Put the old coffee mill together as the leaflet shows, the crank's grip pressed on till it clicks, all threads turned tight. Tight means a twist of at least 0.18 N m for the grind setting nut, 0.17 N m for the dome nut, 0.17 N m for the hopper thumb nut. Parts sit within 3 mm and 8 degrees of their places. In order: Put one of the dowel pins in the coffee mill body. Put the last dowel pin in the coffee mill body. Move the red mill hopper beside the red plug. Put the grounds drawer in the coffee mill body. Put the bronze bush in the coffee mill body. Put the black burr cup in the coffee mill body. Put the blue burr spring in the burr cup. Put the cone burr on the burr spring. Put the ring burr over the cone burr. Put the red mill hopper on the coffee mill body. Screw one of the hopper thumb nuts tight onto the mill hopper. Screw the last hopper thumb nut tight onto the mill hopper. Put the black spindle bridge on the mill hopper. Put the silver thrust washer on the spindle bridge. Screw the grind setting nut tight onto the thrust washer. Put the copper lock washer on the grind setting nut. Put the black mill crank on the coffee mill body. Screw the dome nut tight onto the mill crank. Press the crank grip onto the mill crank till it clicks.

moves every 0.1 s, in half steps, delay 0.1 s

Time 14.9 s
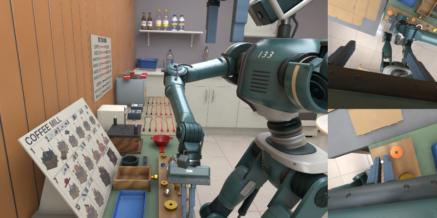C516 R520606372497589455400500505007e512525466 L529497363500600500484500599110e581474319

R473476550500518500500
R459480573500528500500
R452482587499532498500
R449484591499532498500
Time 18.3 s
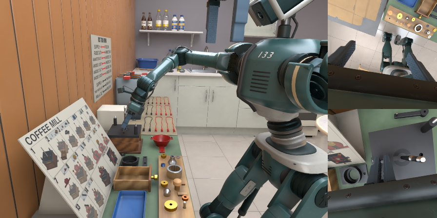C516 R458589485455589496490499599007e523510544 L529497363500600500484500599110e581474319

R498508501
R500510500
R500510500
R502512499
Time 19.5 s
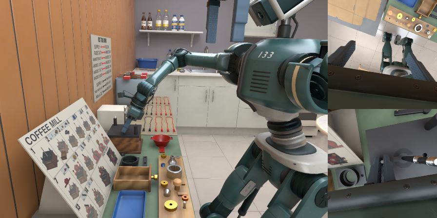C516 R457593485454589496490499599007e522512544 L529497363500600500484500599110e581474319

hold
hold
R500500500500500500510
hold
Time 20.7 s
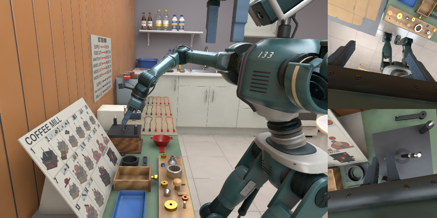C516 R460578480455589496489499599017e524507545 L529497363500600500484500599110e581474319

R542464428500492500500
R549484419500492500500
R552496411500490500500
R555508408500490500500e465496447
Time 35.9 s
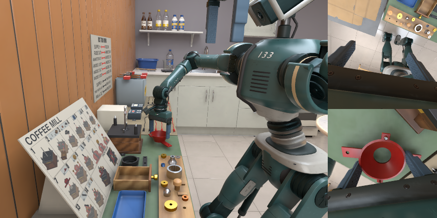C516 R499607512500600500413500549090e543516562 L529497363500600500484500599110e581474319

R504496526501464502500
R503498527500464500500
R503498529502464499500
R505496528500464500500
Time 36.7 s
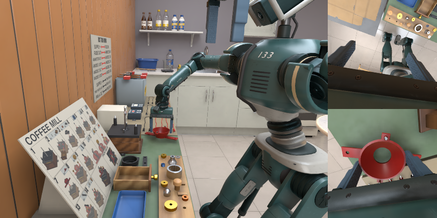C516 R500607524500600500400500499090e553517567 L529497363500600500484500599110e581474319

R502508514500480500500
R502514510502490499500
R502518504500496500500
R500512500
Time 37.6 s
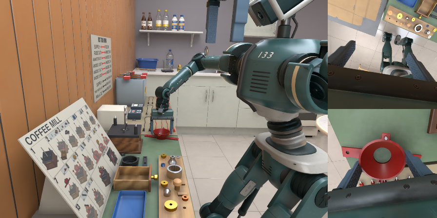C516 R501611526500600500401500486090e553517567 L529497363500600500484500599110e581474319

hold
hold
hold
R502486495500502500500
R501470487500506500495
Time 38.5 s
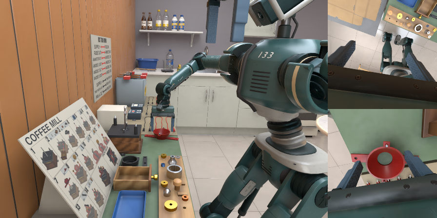C516 R502604516500600498400500503089e550516566 L529496363500600500484500599110e581474319

R509496418494536500500
R510498420494536500495
R509498423494536502500
R508496421494538502494
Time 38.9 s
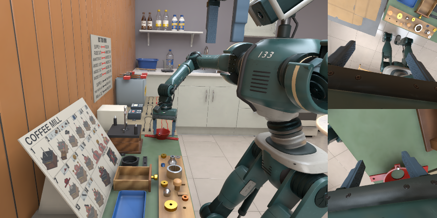C516 R504603498497600494405499530078e541517561 L529497363500600500484500599110e581474319

R507496419494538502500e449498465
R506498420494536502495
R502498421494536502500
R500498422494538502495
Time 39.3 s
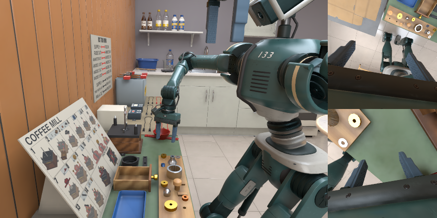C516 R506603482494599491415499552067e529517552 L529497363500600500484500599110e581474319

R496496422495538504500
R493496421495536504494
R489498422495536504500
R487498423496538506495e455510434
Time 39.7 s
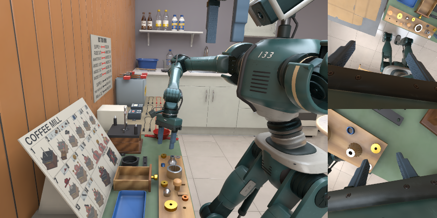C516 R505602465489599490432499574056e519521539 L529497363500600500484500599110e581474319

R483496423496538506500
R481496423496536506494
R482498425498536505500
R481498423498536505495
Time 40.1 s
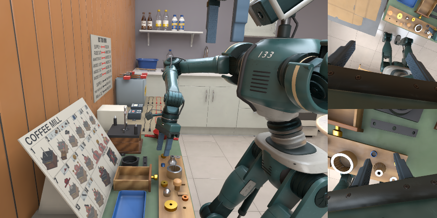C516 R502602448482598492455499590045e511524522 L529497363500600500484500599110e581474319

R481496423498536505500
R482496425499536507496
R483498429499534507500e487508421
R485502437498530505500
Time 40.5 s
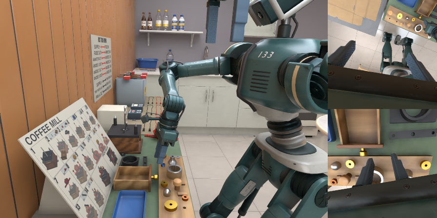C516 R498601431476597496482499598036e507528504 L529497363500600500484500599110e581474319

R488506455499522503500
R496514474499514503500
R497512488
hold
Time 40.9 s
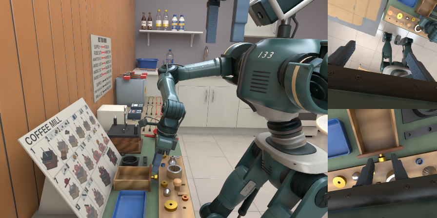C516 R496603422474596499497500600036e507530496 L529497363500600500484500599110e581474319

hold
R504512500
R506526500500498500500
R504534498
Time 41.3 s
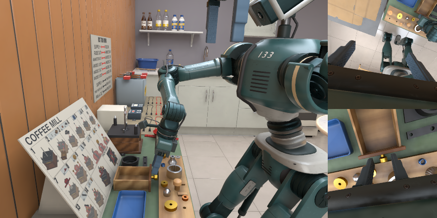C516 R497605422473596499496500600036e507532496 L529497363500600500484500599110e581474319

R500534500
R500532500
R500526500
R496520500
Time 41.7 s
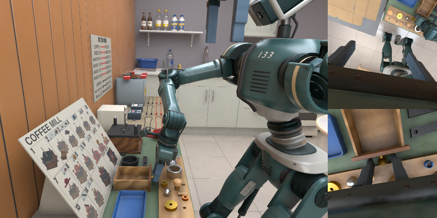C516 R497613422473596499496500600036e508535495 L529497363500600500484500599110e581474319

R496516500
R498508501
hold
R500500500500500500463
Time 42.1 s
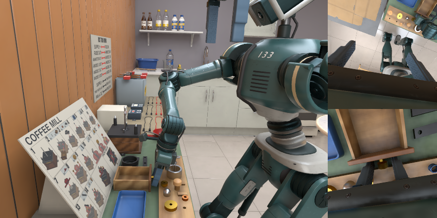C516 R496615422473596499496500600036e508536494 L529497363500600500484500599110e581474319

hold
hold
hold
hold
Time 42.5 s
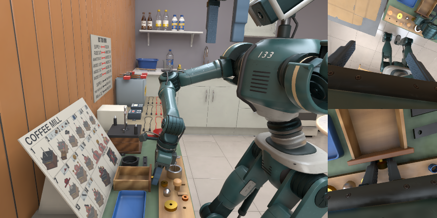C516 R496615422473596499495500600019e508537494 L529497363500600500484500599110e581474319

hold
R500496500
R500484500
R501470502
R505460507
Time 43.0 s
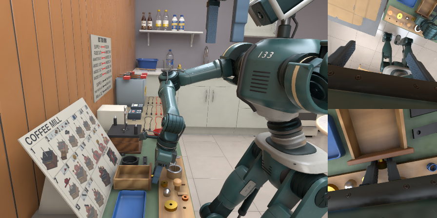C516 R496612422474596499496500600019e508535495 L529497363500600500484500599110e581474319

R512452514
R527454534
R542464554501500497500e498472553
R552476567
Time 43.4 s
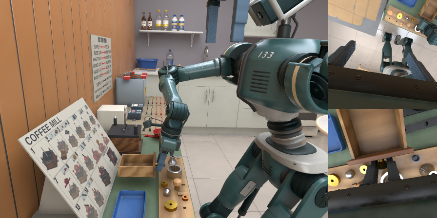C516 R502602429474597499495500600019e507529503 L529497363500600500484500599110e581474319

R557486576
R555492581
R551496585
R544498590501500497500
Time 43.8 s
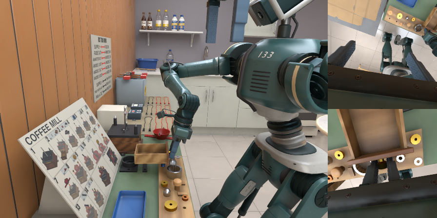C516 R515600449475597499495500600019e510528519 L529497363500600500484500599110e581474319

R535498594e536484591
R523496597e546480596
R510496598e559478599
R499496598e572478600
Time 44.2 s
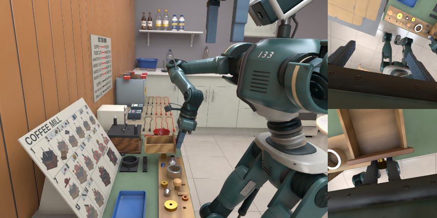C516 R518599471475597499495500600019e520524540 L529497363500600500484500599110e581474319

R491496599e585474599
R487502594501500497500
R484510591
R484522576
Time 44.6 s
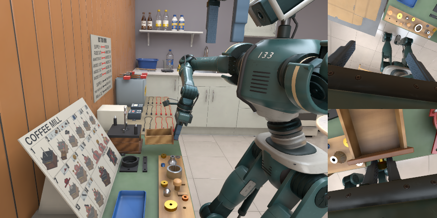C516 R515600489477597499495500600019e540520560 L529497363500600500484500599110e581474319

R490532558
R493534535
R497530514
R500518504
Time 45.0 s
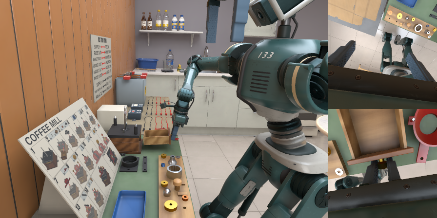C516 R514607498477597500495499600019e546521564 L529497363500600500484500599110e581474319

hold
hold
hold
R497500499
R493502499
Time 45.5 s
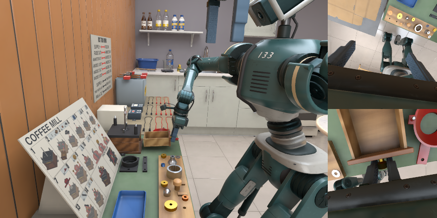C516 R514608498477597500495499600019e546521563 L529497363500600500484500599110e581474319

R490502498
R489502500
R489502500
R491502499
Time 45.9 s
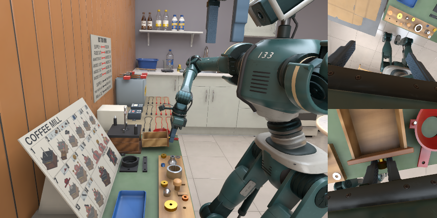C516 R511608498477597500495499600019e545521563 L529497363500600500484500599110e581474319

R491502499
R494504500
R496506500
R497508499
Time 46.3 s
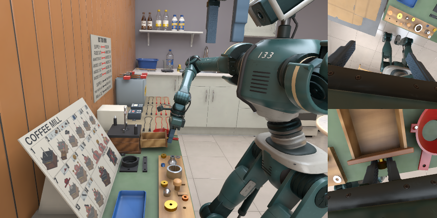C516 R510609498477597500495499600019e544522562 L529497363500600500484500599110e581474319

R496508500
R494506500
R492502501e494496496
R491500499e491494495
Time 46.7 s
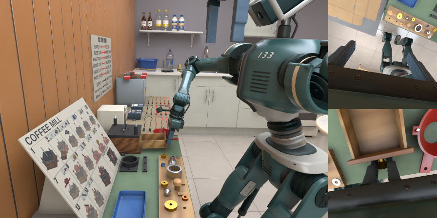C516 R508611498477597500495499600019e543522561 L529496363500600500484500599110e581474319

R491500499
R489500500
hold
R496498500
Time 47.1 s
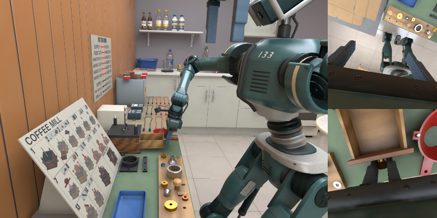C516 R507611498477597500495499600019e542521561 L529497363500600500484500599110e581474319

hold
hold
hold
R491498499
R483496501
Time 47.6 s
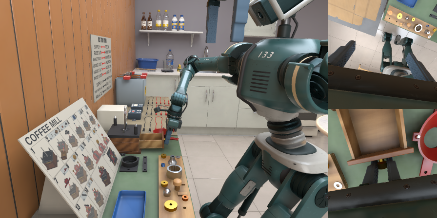C516 R506611498477597500495499600019e541521561 L529497363500600500484500599110e581474319

R477496501
R476500499499502503500
R471504499500500504500
R467508499501500508500
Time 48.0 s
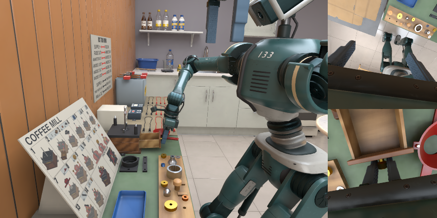C516 R500611497475597500495499600019e539521559 L529497363500600500484500599110e581474319

R461508499499500509500
R454506500499500507500
R448502500500500504500
R445500499e475494482
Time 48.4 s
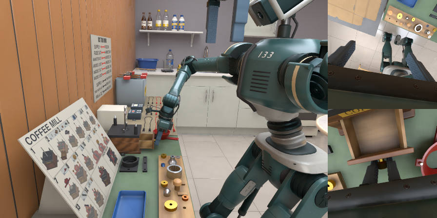C516 R492612497471596499495499600019e536522557 L529497363500600500484500599110e581474319

R447498498499500503500e474494478
R454500500
R468500500501500502500
R480498500
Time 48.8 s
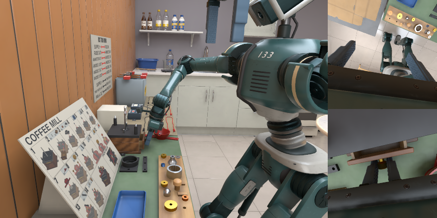C516 R481612497470595499496499600019e531521553 L529497363500600500484500599110e581474319

R492498501
hold
hold
R500500500500500500512
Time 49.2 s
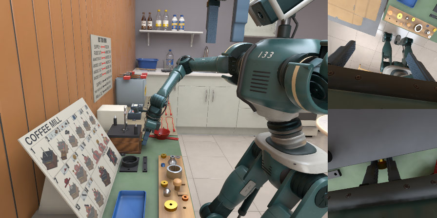C516 R480612497470595500495499600019e531521553 L529497363500600500484500599110e581474319

hold
hold
hold
R499488498
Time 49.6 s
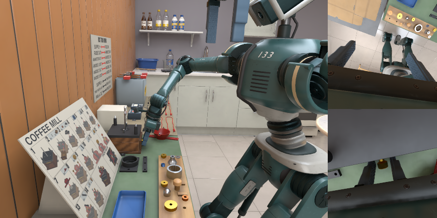C516 R480612497470595500495499600031e531521553 L529497363500600500484500599110e581474319

R500464496500498500500
R507442486500494500500
R516432470499486503500
R528440452499478503500
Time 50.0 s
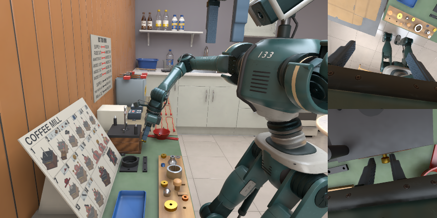C516 R482601493470595498490499600031e533518555 L529497363500600500484500599110e581474319

R535452438499470503500e491480493
R540470429499466503500e480484484
R543482426500466504500
R543492426500466504500
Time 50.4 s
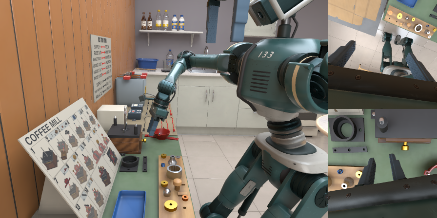C516 R491593477468594489464499593031e530515552 L529497363500600500484500599110e581474319

R542498424499466503500
R542504424496464502500
R542506424496464502500e465506458
R539506423497464503500e462504451
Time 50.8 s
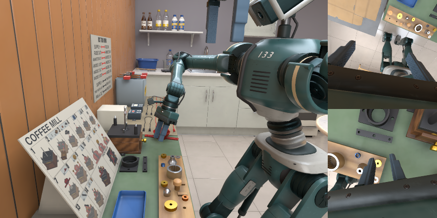C516 R500594462471593480443500582031e523517544 L529497363500600500484500599110e581474319

R537506422497466503500e461504449
R534506421497466503500
R532508422496464502500
R528506421496464502500
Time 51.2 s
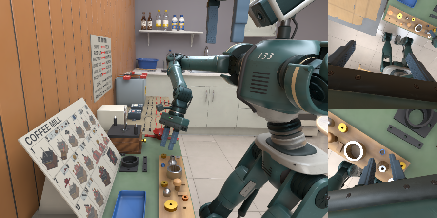C516 R508595445475592471423500564031e514518532 L529497363500600500484500599110e581475320

R525506418496466502500e470506432
R522506417496466502500e473504429
R522508417496464502500e476502432
R520506418496464502503e481504432
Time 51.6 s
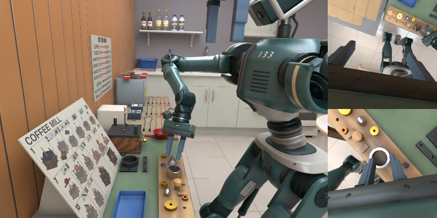C516 R513597427483591463409500541031e508520517 L529497363500600500484500599110e581474319

R519506416496466502500e483504429
R519506416496466502500e487502427
R521504415494464500500e492500428
R520504422494466500500
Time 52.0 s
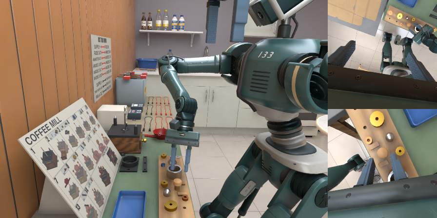C516 R518598408493590457401500515034e506520500 L529497363500600500484500599110e581474319

R517508430496470502500
R514512444498478501500
R509516464497486499500
R504514483497492499500
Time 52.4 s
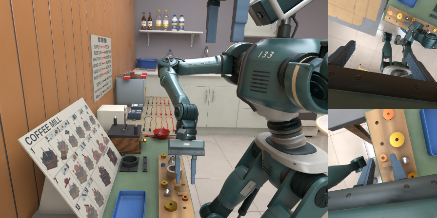C516 R521601396501589455400500497034e506522489 L529497363500600500484500599110e581474319

hold
R500502500
R500500500
hold
R500508500501500502500
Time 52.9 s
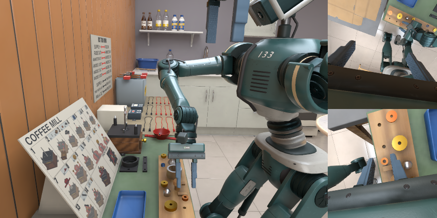C516 R521602395501589454400500497034e506523489 L529497363500600500484500599110e581474319

R500524500
R500536500
R500538500
R500534500
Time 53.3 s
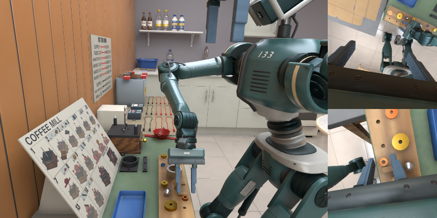C516 R521608395501589455400499496034e507528488 L529497363500600500484500599110e581474319

R500524500
R500514500
hold
hold
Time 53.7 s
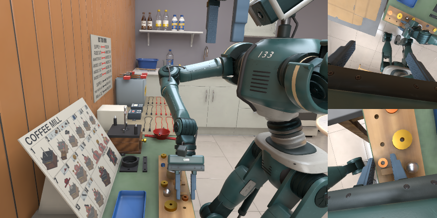C516 R521612395501589455400499496034e507530487 L529497363500600500484500599110e581474319

R500500500500500500466
hold
hold
hold
hold
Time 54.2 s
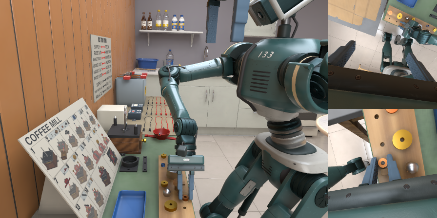C516 R522612395501589455400499496019e507530487 L529497363500600500484500599110e581474319

hold
R499496503
R499478503e496476500
R496454506e493464509
R490434517e492454527
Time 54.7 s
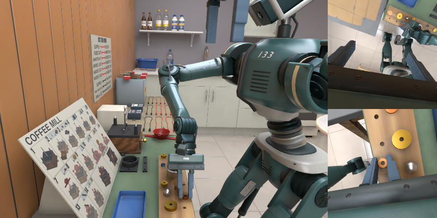C516 R521608396501589454400499496019e506526489 L529497363500600500484500599110e581474319

R480426534e494446542
R468434554
R459448569
R454462578
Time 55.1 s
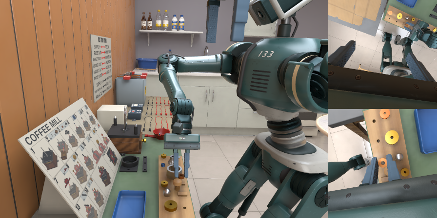C516 R515594405501589455400499497019e506515502 L529497363500600500484500599110e581474319

R449466582
R450470584
R450472584
R452472583
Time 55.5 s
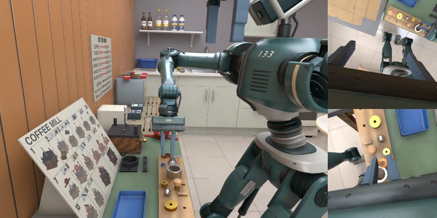C516 R504587423501589455400499496019e510511521 L529497363500600500484500599110e581474319

R450472584e533486575
R448472584e534488566
R450472584
R450470584
